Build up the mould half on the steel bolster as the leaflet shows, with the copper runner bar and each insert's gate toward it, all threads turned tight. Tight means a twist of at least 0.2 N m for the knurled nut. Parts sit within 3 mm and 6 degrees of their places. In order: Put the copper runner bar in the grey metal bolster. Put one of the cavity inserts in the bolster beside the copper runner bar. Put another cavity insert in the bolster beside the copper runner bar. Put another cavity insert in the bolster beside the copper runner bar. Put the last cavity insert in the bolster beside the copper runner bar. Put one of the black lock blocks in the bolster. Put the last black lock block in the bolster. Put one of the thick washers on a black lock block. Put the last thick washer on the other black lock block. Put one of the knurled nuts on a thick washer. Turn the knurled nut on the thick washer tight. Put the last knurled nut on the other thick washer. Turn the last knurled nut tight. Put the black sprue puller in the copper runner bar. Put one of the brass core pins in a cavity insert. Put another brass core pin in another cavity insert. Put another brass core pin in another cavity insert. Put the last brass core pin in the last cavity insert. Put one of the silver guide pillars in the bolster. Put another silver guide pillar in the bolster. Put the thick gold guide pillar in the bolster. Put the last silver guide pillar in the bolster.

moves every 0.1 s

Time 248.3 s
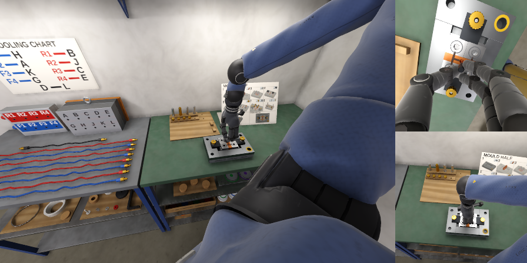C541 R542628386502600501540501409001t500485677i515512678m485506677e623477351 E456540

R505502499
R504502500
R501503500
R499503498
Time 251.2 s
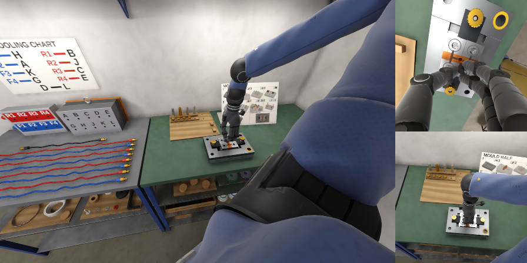C541 R542628386497600494540496409002t500485677i515512679m485506677e625478349 E456540

R503503501
R504504502501500500500
R504503501
R502503499
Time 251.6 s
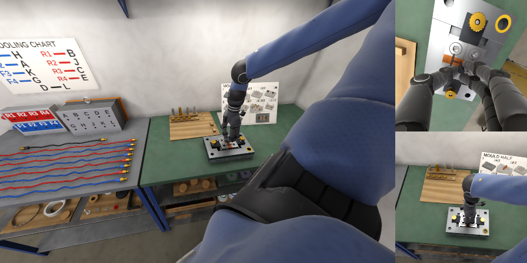C541 R544630387497600495541497409002t500485677i515512679m485506677e625479350 E456540

R499503498
R498503498
R499503499
R500502499
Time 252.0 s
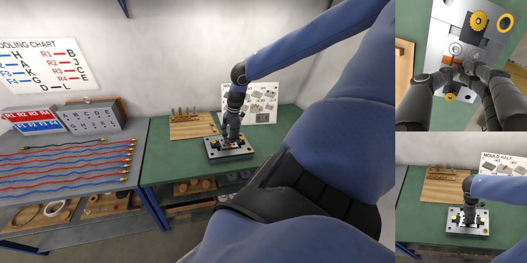C541 R544632387497600495541497409002t500485677i515512679m485506677e625481351 E456540

hold
hold
hold
R500501498
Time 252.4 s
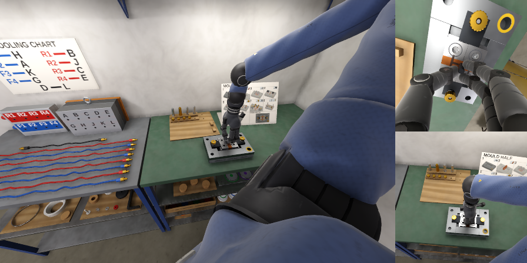C541 R544632387497600495541497409002t500485677i515512679m485506677e625481351 E456540

R500504498
R500504499
Rt500505498i500492496m500500499
R500503498t500505498i500491496m500499499
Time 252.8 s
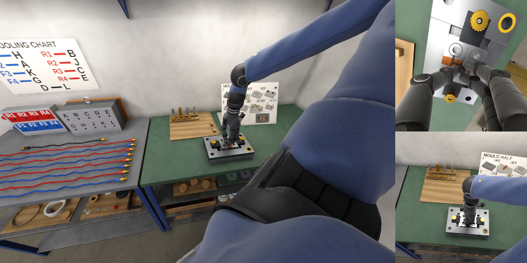C541 R544633387497600496541497409001t500486677i515513678m485506677e625482352 E456540

Rt500506498i500490496m500498499
R500502498t500507497i500488496m500498499
R500499498t500508497m500497499
R500494498
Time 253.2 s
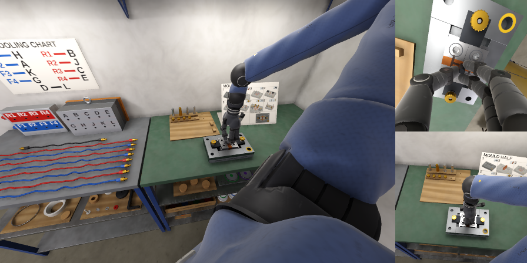C541 R544633387497600496541497409000t500486676i515513678m485504676e625482352 E456540

R500490498
R499487498i500488495
R497490496
R495493495
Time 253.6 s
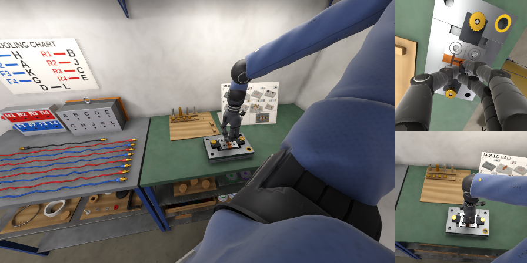C541 R543629386497600496541497409000t500486676i515513679m485503675e625479350 E456540

R496496496
hold
hold
hold
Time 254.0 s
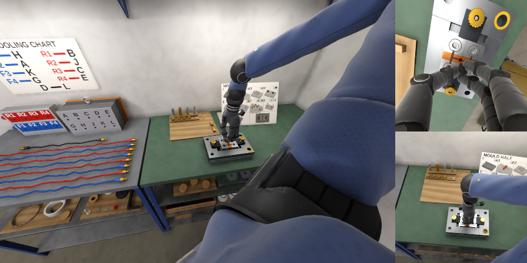C541 R542628386497600495541497409000t500486676i515513679m485503675e625479350 E456540

R500499499500500498500
R500500500500500495500
R501501501500500495500
R502501501500500496500
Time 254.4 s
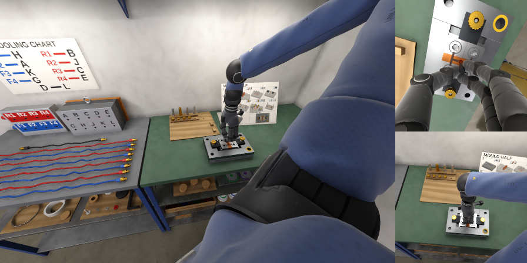C541 R543629386503600495541494409000t500486676i515513679m485503675e621478353 E456540

R503502500
R502502500
R501503499
R499503498
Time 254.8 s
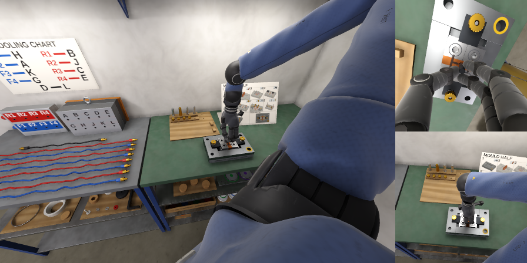C541 R544631387504600495541494409000t500486676i515513679m485503675e620479355 E456540

R499503498
R499503498
hold
hold
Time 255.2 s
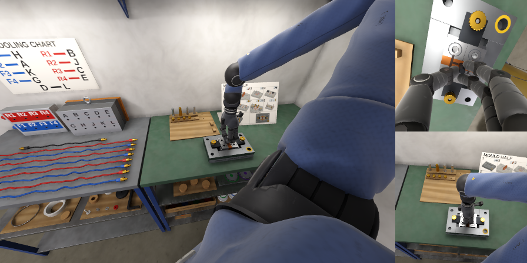C541 R543632386504600495541494409000t500486676i515513678m485503675e620480356 E456540

R500498499
hold
R500499499
R500502499
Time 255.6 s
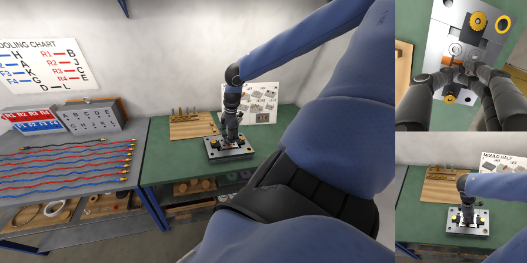C541 R543632387504600495541494409000t500486676i515513678m485503675e620480356 E456540

R500505499
hold
R500503498
hold
Rt500506499
Rt500504499i500490496
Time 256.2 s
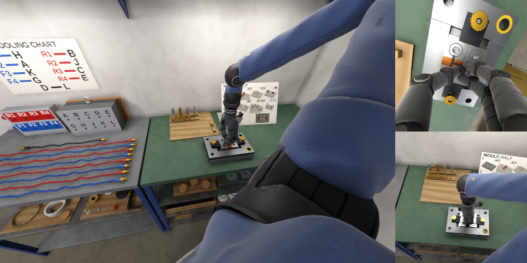C541 R543633387504600496541495409000t500487676i515514679m485503675e620481357 E456540

Rt500501500i500496499
Rt500499500i500501500m500501500
Rt500497500i500502500m500502500
Rt500496500i500503499m500504500
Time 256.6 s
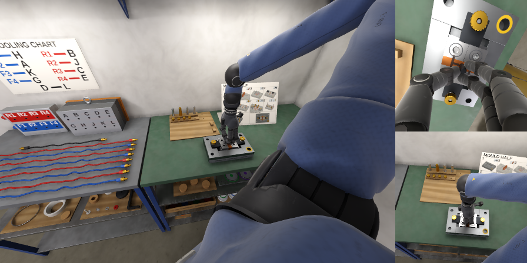C541 R543633387504600496541495409000t500487675i515516679m485503675e620481357 E456540

Rt500494500i500504499m500505500
Rt500491502i500505500m500511502
Rt500489502m500511502
Rt500488503m500510502
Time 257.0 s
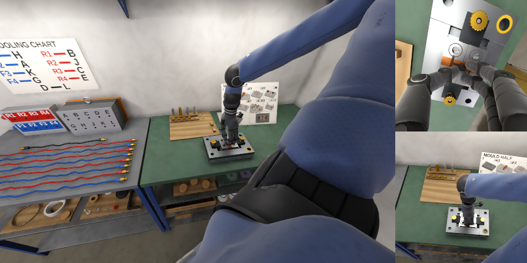C541 R544633387504600495541494409008t500485674i515519678m485513676e620481357 E456540

Rt500487504
Rt500487504m500503501
Rt500494503i500499500m500500501
Rt500500501i500496498m500497499
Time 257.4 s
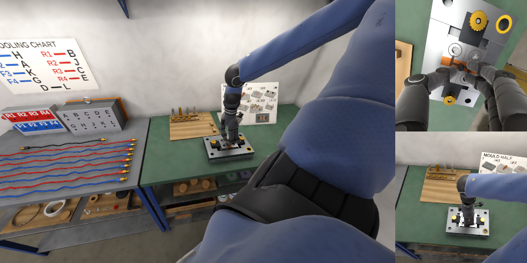C541 R544633387504600495541494409016t500481674i515520678m485518678e620481357 E456540

Rt500504500i500493498m500494498
Rt500505499i500493498m500494498
R500500497t500504499i500494499
R500491496t500495503i500504502m500505502
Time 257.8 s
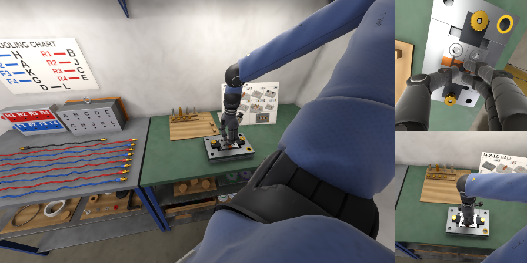C541 R544633387504600495541494409005t500485674i515514677m485512676e620481356 E456540

R499480498t500492504i500506502
R495468504t500492504i500507502
R488464511500502500500t500496501i500504500m500504500e492482490
R477471524499503501500m500503500e483489505
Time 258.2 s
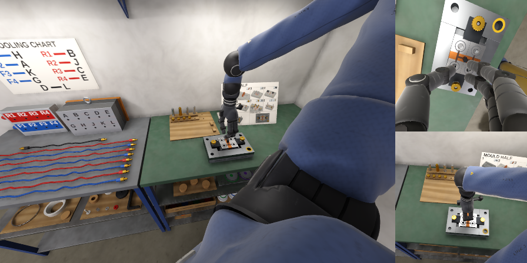C541 R540620391504600496539494408020t500478677i515520678m485519678e619474352 E456540

R467482534499503501500t500500499e475498521
R462491541499504501500e470505531
R461497542500504502500e468507531
R461500541500504502500e467507530
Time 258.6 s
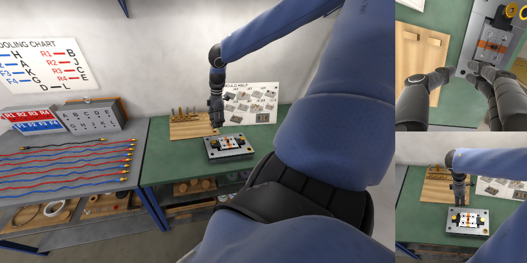C541 R524618408502600493534493406021t500478677i515521678m485520678e606473362 E456540

R462500539500504502500e465507529
R461501540500504502500
R461502541501504503500
R461504541501504503500
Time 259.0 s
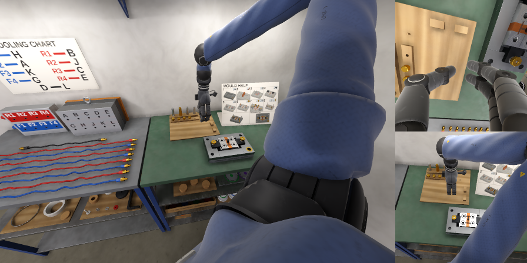C541 R508619425499600492529493404021t500478677i515521678m485520678e589475374 E456540

R462505541501504502500
R462507541500504502500
R462508540500504502500
R463509540501503503500
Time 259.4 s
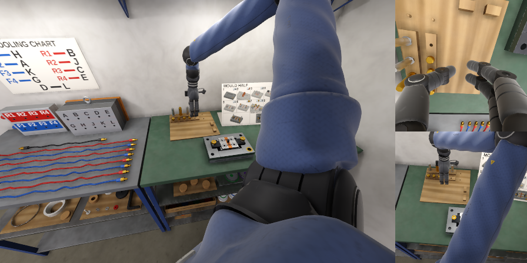C541 R491623443497600491524492403021t500478677i515521678m485520678e570480384 E456540

R464511540501504503500
R465516538501504502500
R468522534501504502500
R479524522
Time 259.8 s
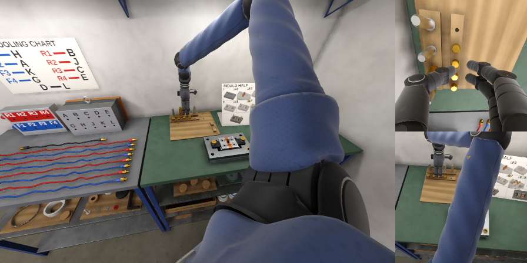C541 R477632459495599490519491402021t500478677i515521678m485520678e552488392 E456540

R492521510
R498511502501501501500
R500502499501501501500
hold
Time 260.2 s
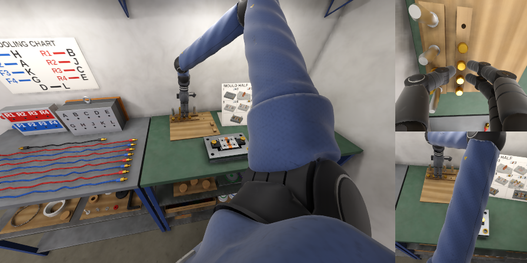C541 R476636460494599491518492402021t500478677i515521678m485520678e549493395 E456540

hold
R500506500501500501500
R500514500
R501517499
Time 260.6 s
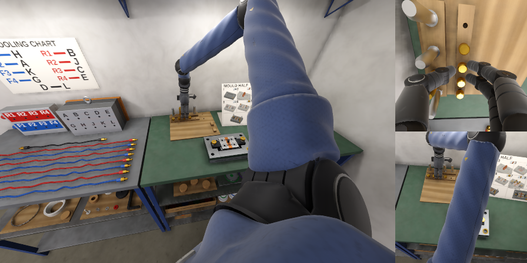C541 R476640461493599491518493402021t500478677i515521678m485520678e550494396 E456540

R501513499
R501506499
R500500498
hold
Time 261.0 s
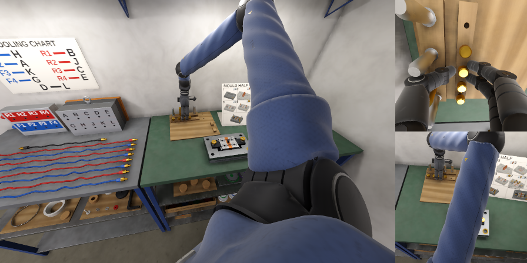C541 R476643461493599492518493402021t500478677i515521678m485520678e549496397 E456540

Rt500505500i500495500m500495500
hold
Rt500505500m500495500
Rt500501500i500499500m500499500
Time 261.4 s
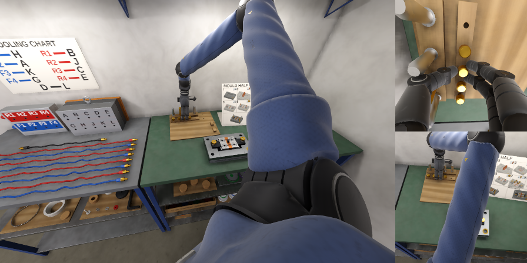C541 R476643461493599492518493402014t500481677i515519679m485517678e549496397 E456540

Rt500510496i500491497m500493497
Rt500520490i500483493m500485493
Rt500527486i500476490m500479491
Ri500476489m500481492
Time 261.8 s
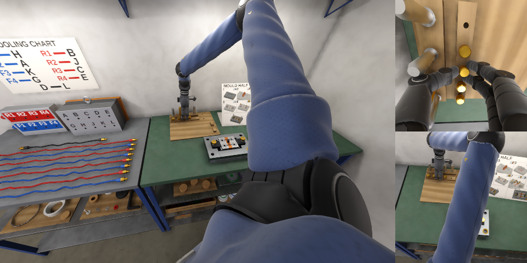C541 R476643461493599492518493402008t500485675i515519679m485513677e549497397 E456540

R500496499i500475489
R500491499i500474488
R500485499m500484493
R500482499m500488494
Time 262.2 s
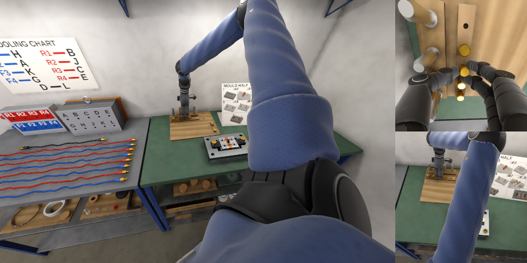C541 R476640461493599492518493402006t500486675i515519678m485510676e550495396 E456540

R500482498t500518491i500477490m500491496
R500483498t500516493i500479491m500493497
R499487499t500519491i500476490m500491496
R499493499t500522489i500474488m500489495
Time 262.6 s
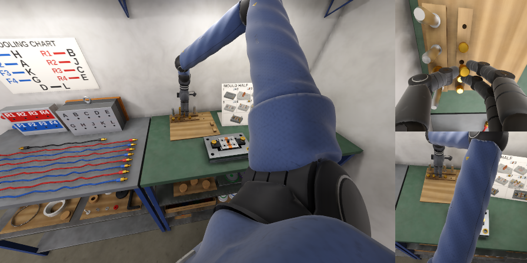C541 R476634461493599492518493402007t500486675i515519678m485510676e551492394 E456540

Rt500523488i500473488m500488495
Rm500487495
hold
R502493495
